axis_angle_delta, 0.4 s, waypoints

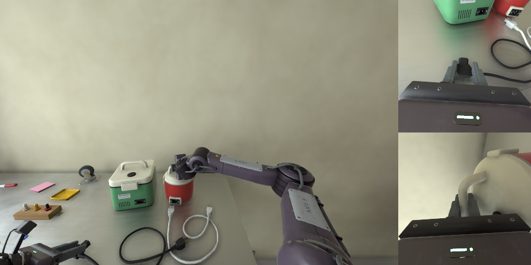R 654 -443 172, 84 -39 -38, -35 17 -92, 14. L 629 -21 47, 32 -76 -57, -89 -45 10, 31. Camera 121 -67 511, 68 -69 -24, -71 -70 0

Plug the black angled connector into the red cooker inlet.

right position: 0.0 -0.1 -0.1; rotation: -0.68 0.72 -0.12 0.4; gripper: 0.0
left position: -1.8 -2.6 7.3; rotation: -0.50 0.87 0.06 28.1; gripper: 0.0
